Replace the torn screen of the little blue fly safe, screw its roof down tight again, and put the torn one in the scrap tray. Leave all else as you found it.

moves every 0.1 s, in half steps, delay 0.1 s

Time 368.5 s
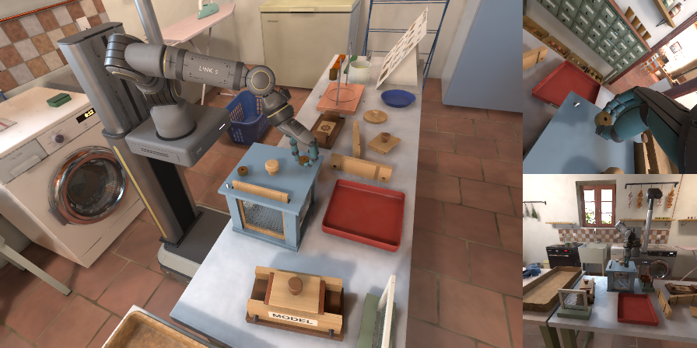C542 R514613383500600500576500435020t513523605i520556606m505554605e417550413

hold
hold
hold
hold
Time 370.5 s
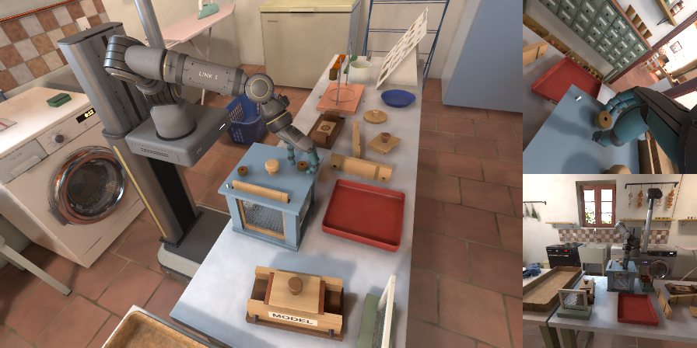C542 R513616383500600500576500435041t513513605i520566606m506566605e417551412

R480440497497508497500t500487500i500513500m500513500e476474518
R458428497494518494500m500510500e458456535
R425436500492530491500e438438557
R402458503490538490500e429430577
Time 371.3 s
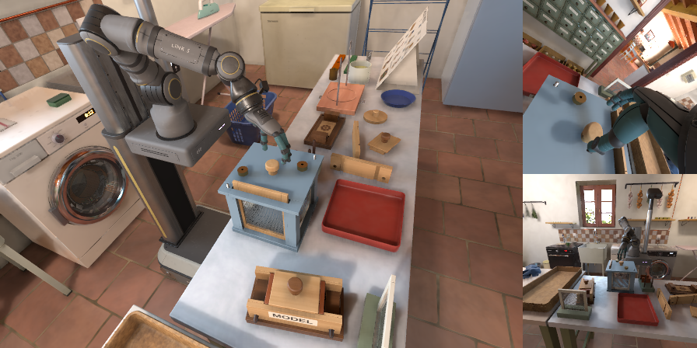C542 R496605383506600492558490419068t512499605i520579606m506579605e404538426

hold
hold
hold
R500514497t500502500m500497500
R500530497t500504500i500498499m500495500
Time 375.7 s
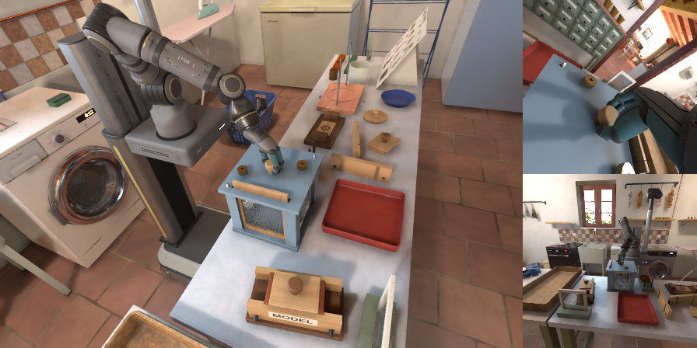C542 R494616383506599491557490419019t513523604i520557605m506552605e406538426

R500456500e486494508
R501446499t501519494i499491498m499489495
R501438499t502522492i499490497m499487494
R500438500t502524491i499489497m499486494
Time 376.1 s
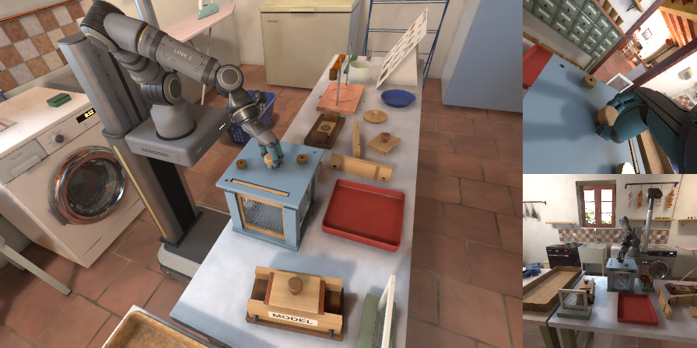C542 R494610383506599491557490419019t513523604i520557605m506552605e404537428

R500446500
R500464500i498489497
Rm499486493
hold
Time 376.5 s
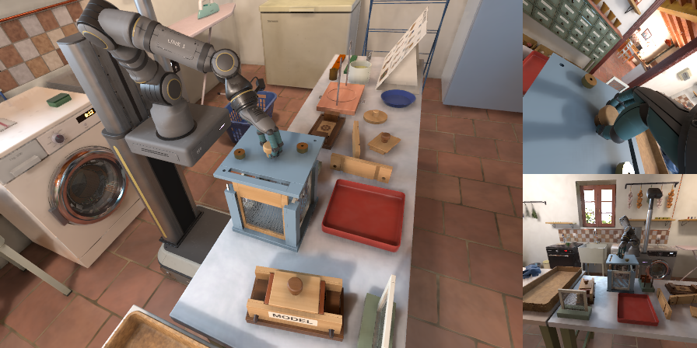C542 R494602383506599491557490419018t513524604i521557605m506552605e402536429

hold
R500496500
hold
hold
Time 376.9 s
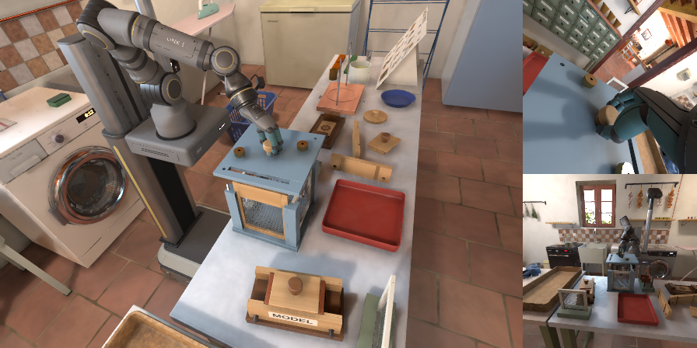C542 R494601383506599491557490419018t513524604i520557605m506552605e402536429

B499497500
B495490500
B489478500
B483466500
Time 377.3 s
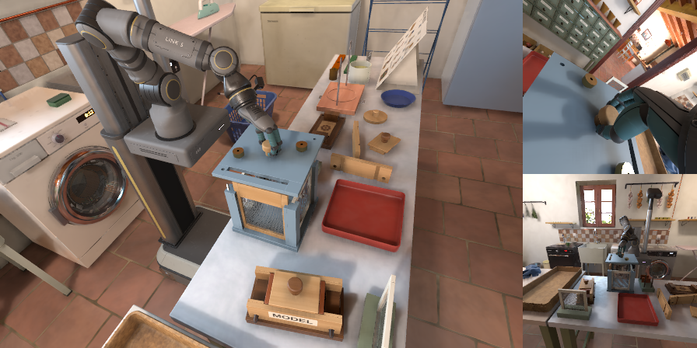C542 R493601381505599491557490419018t513524604i520557605m506552605e401535429

B478455500
B474447500
R499498499 B471441499
B469438499
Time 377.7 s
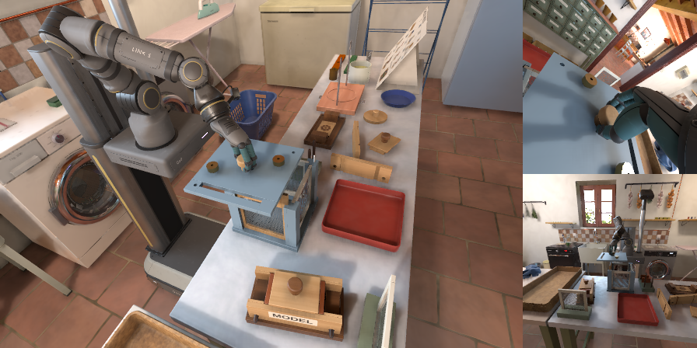C542 R476601368506599491557490419018t513524604i520557605m506552605e387536417

B469438500
B470440500
B472444500
B475451500
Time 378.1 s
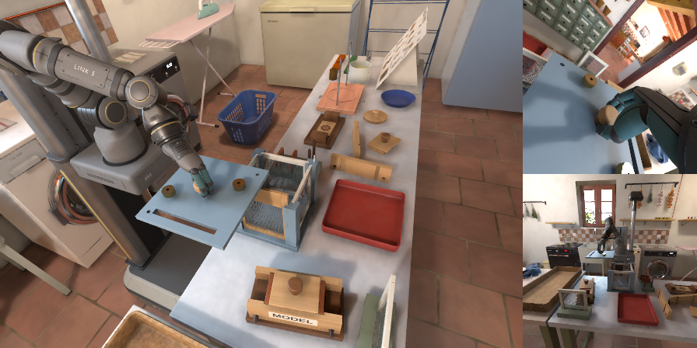C542 R455601351506599491557490419018t513524604i520557605m506552605e365535400

B480460500
B486471500
B492483500
hold
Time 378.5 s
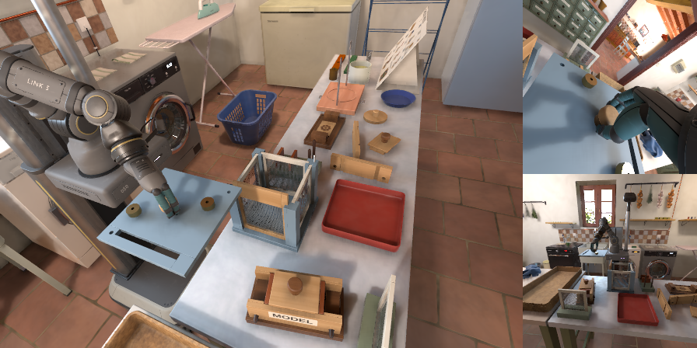C542 R441601340506599492557490419018t513524604i520557605m506552605e351535388

hold
hold
hold
hold
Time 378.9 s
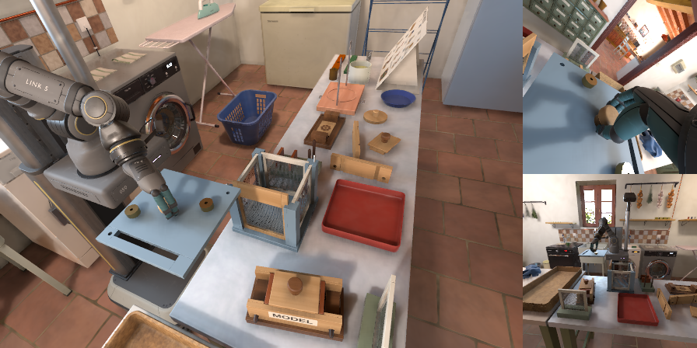C542 R441601340506599491557490419018t513524604i520557605m506552605e349535387

R513492493500496500500
R528494489500494500500
R546518481499488501500
R551554478497484500500
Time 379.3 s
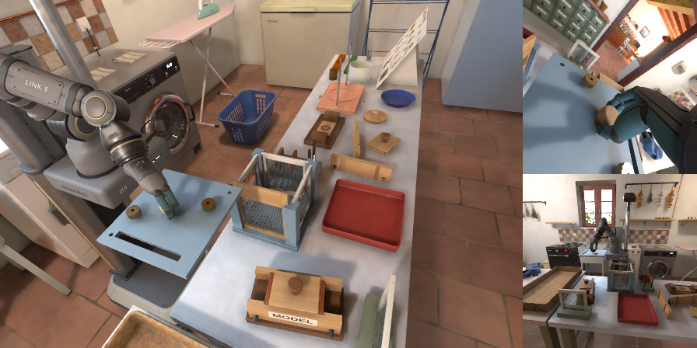C542 R443601339506599491559490420018t513524604i520557605m506552605e350536386

R541592482497486500500e543538450
R526620489e539538451
R511634497e538542453
R503642500500498500500e536546451
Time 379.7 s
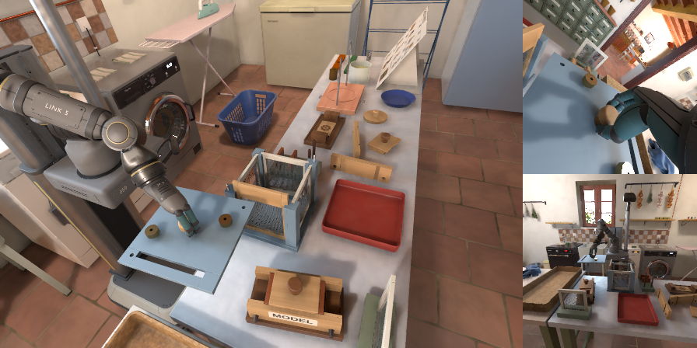C542 R449614336506599491564489424018t513524604i520557605m506552605e356541379

R500644503e533558448
R500642503e532570444
R500638503
R500630503
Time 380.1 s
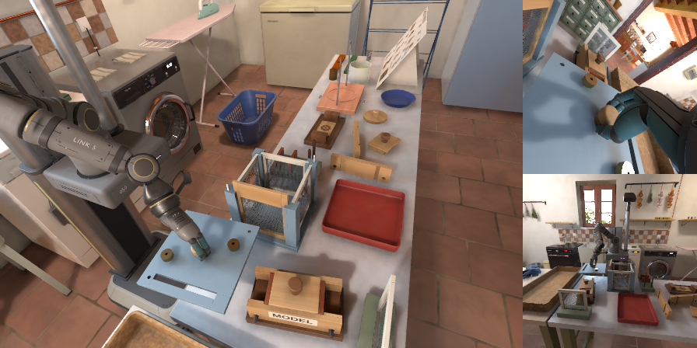C542 R450637336506599491564489424018t513524604i520557605m506552605e362549371

R500610503
R499586501
R499560501
R499540501
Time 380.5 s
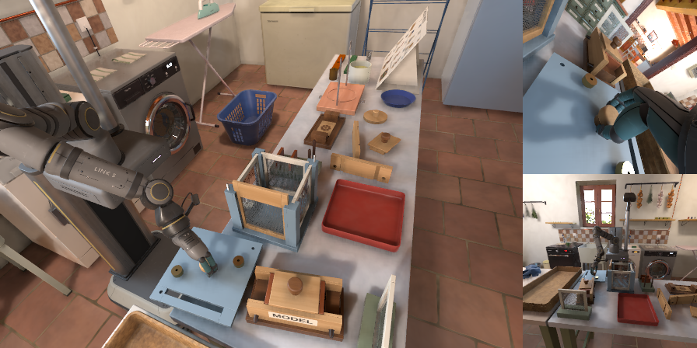C542 R450654337506599491564489424018t513524604i520557605m506552605e366561363

R499524501
hold
hold
hold
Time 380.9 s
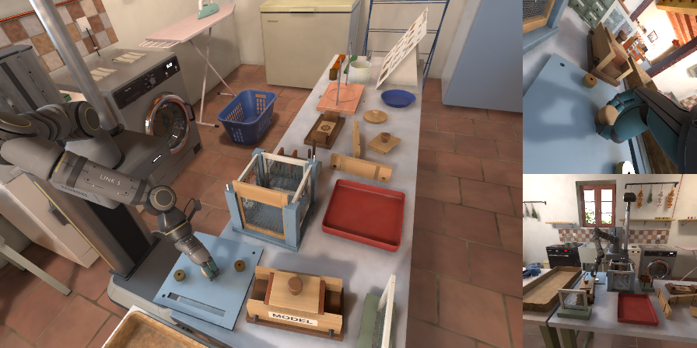C542 R450658337506599490564489424018t513524604i520557605m506552605e367565362

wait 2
Rt500512497i499494499m499493497
Rt499500500i500499500m500499500
Rt500499500i500501500m500501500
Rt500499500i500501500m500501500
Rt500499500i500502500m500502500
Rt500498500i500503500m500503500
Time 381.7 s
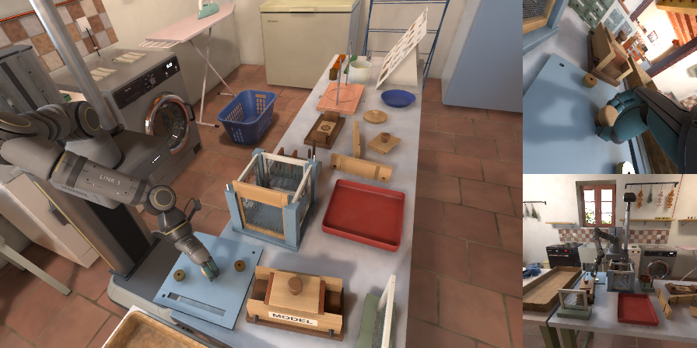C542 R450658337506599491564489424023t513522604i520559605m506554606e367565362

Rt500491500i500510500m500513499
Rt500483500i500515500m500520498
Rt500479499i500514500m500517499
Rt500480499i500507500m499509500
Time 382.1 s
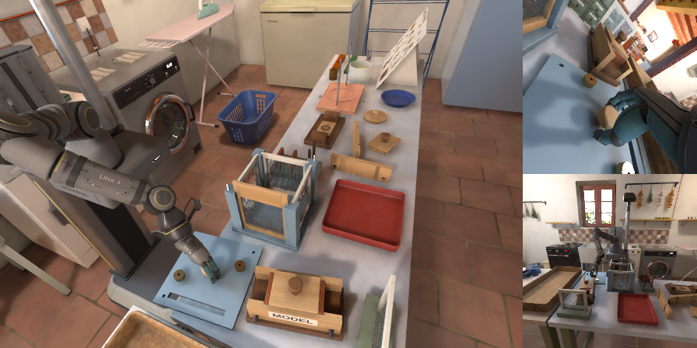C542 R450658337506599491564489424044t513513604i520571605m506568605e367565362

R500502500t500485499i500501500
R500504500
hold
Rt499499500
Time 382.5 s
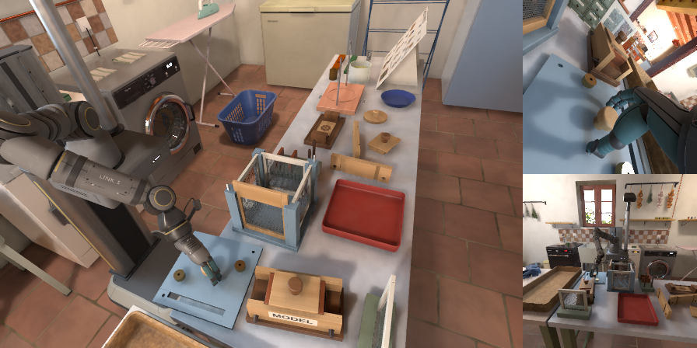C542 R450658337506599491564489424064t513497603i520574605m505574605e367565362

Rt499501500
Rt499503500
Rt499504500
R501494499t500508501i500495500m500495500
R501480499t500514501
R501452499i500495500m500495500
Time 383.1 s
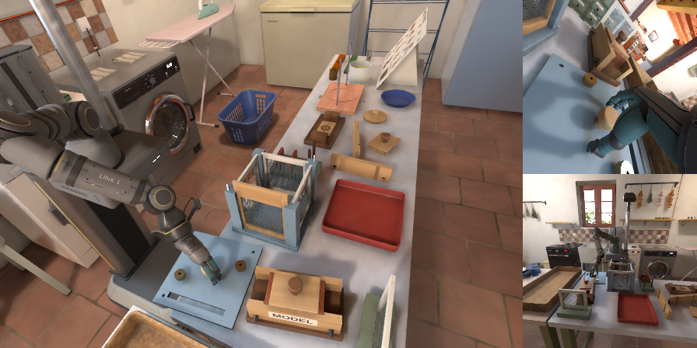C542 R449658337506599491564489424061t513499604i520573605m505573605e367565362

R500420500t500505500i500496500m500496500
R500392500501498499500t500504500
R500374500503494497500t500506500i499496500m500497500e468416550
R503364503509490494500t500501500i500499500m500499500e462418556
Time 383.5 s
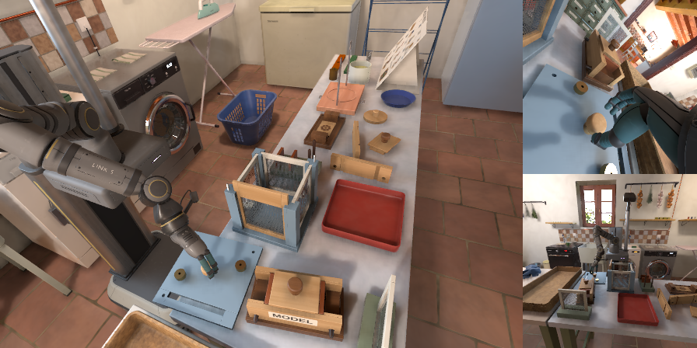C542 R450649337506599491564489424045t513510604i520568605m505567605e365558365

R507360507511484492500t500505500i499497500m500497500e454430553
R515362519516480490500t500499500i500501500m500501500e453448543
R526366530517478489500t500499500e453472523
R539378549520476489500
